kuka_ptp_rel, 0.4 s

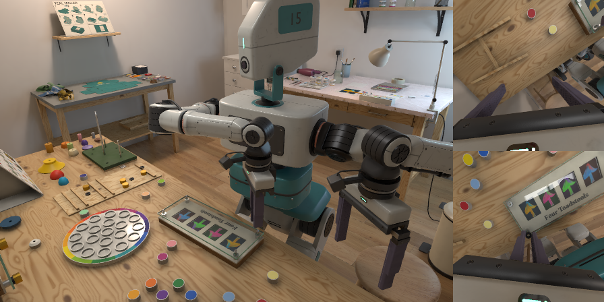R joints 105 -8 -86 90 -74 92 140, 316 117 80, -1 -1 -100, -66 -75 1, 16. L joints 135 80 -111 114 -73 108 0, 346 394 126, -1 -1 -100, -58 -82 1, 128. Torso joints 198. Base. Camera 907 479 617, -71 -55 -43, -60 80 -3

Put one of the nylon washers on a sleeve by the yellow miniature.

R: PTP_REL {A1 -0.65, A2 -1.05, A3 -0.85, A4 -0.64, A5 -0.80, A6 -0.81, A7 -0.05}
R: GRIP(8.7)
L: PTP_REL {A1 0.00, A2 0.05, A3 0.00, A4 0.00, A5 -0.02, A6 0.00, A7 -0.04}
